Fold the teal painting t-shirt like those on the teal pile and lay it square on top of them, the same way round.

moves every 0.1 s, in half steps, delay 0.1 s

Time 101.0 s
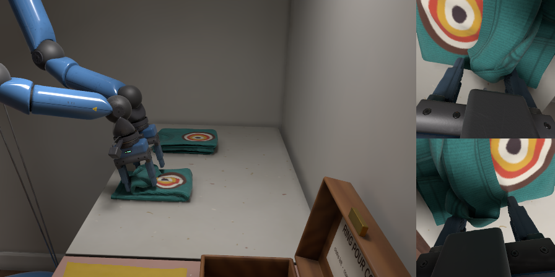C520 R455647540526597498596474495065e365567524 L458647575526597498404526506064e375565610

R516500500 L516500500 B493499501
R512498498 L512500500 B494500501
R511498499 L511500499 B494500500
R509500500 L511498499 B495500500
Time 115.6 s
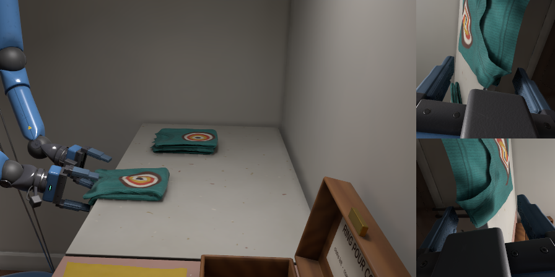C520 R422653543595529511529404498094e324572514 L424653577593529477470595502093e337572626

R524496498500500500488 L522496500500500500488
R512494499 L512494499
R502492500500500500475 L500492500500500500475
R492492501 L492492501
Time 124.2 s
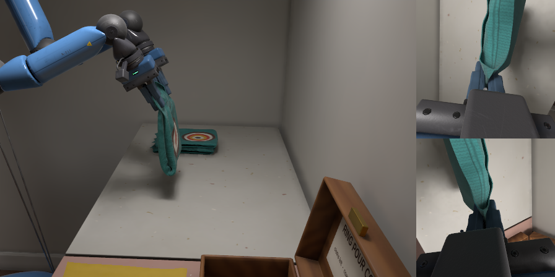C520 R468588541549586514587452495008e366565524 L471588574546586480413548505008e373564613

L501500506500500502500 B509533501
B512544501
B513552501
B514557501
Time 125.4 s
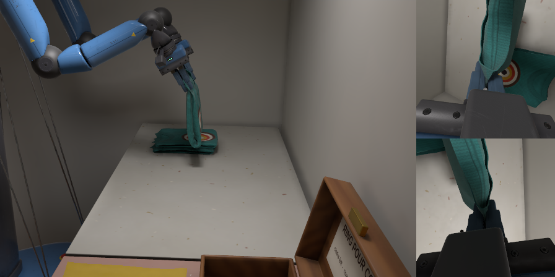C520 R487588600548587514588452496008e385565581 L489588634546587480412548504008e392564671

hold
hold
hold
hold
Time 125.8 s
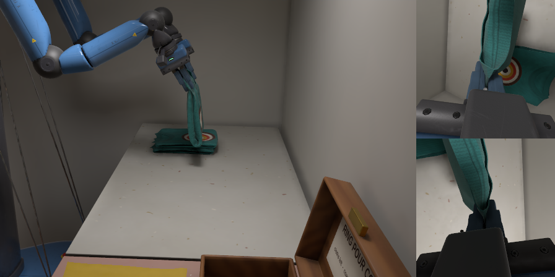C520 R487588598548586515587452495008e385565580 L489588632546587481412548505008e391564670

hold
B500500500
hold
hold
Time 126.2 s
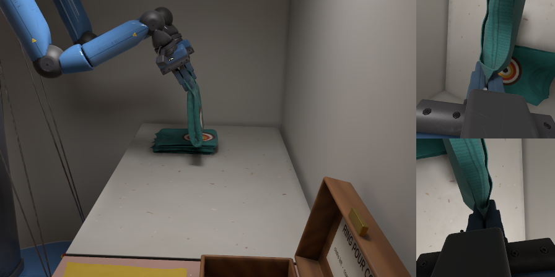C520 R487588600548586514588452496008e385565581 L489588634546587480412548504008e391564670

hold
hold
hold
hold
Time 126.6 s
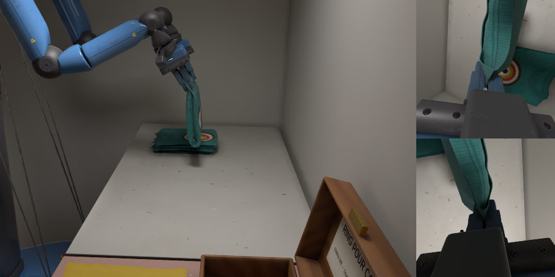C520 R487588599548586515587452495008e385565580 L489588632546587481412548505008e391564670

hold
hold
hold
hold
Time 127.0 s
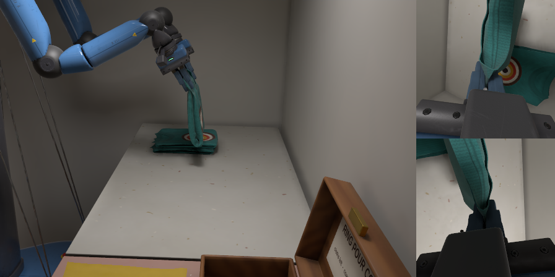C520 R487588599548586514587452495008e385565581 L489588633546587480412548505008e391564670

hold
hold
hold
hold
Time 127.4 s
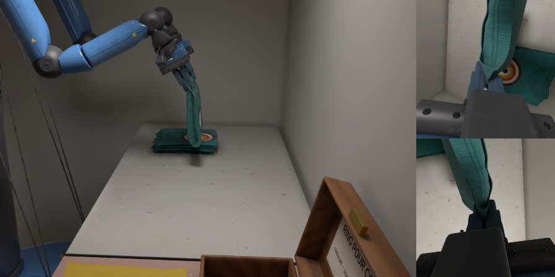C520 R487588599548586514587452495008e385565580 L489588633546587480412548505008e391564670

hold
R500500500
R503500508 L503500508
R508500519 L508500521
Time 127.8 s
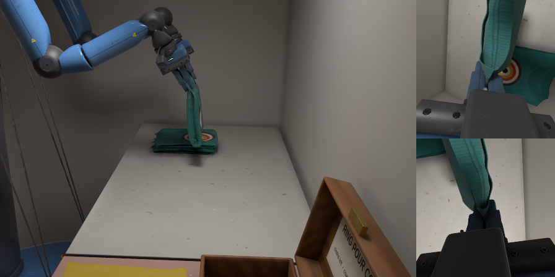C520 R487588600548586515587452495008e385565581 L489588633546587481412548505008e392564671

R513500530 L513500530
R516502536 L516502534500498500500
R520502538500498500500 L518504538
R520502540 L520504542
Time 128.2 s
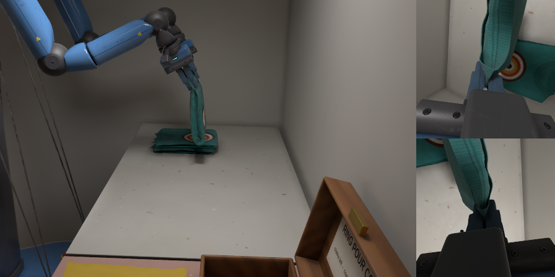C520 R491588607548586515587452496008e389564584 L493589641546587481412548504008e393564673

R521504545 L521504547
R523506547 L521504547500498498500
R523506549500498498500 L521506549
R523506549 L521508551
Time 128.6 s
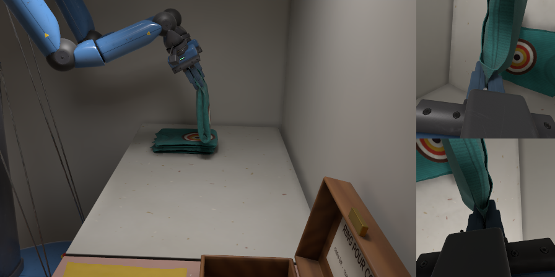C520 R497590618549586515587451497008e394560588 L498590651547586481413549503008e395563676

R523510549 L523510549500498500500
R523510549 L521512549
R521510547 L521510547
R520510542500498500500 L520510542
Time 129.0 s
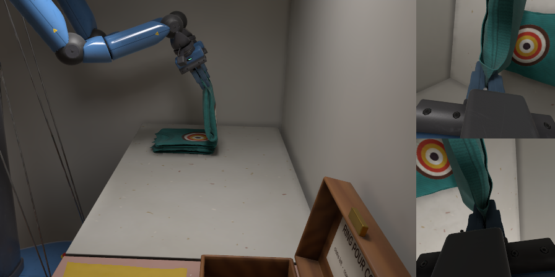C520 R502592628549586515587451497008e399556593 L503592662548586481413549503008e398562680

R518510538 L518510538500498500500
R516508534 L514510534
R513506528 L513506530
R510504523 L510504523500500498500
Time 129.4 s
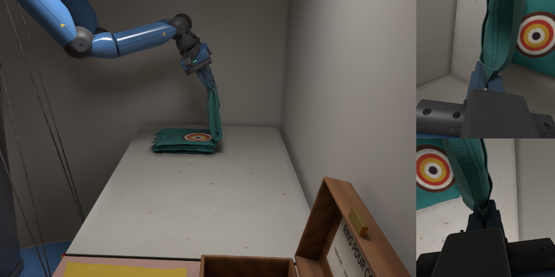C520 R506594636549586515587451498008e403552597 L507595669548586482413549502008e400561682

R505504513 L505502513
L500502504
hold
R498498498
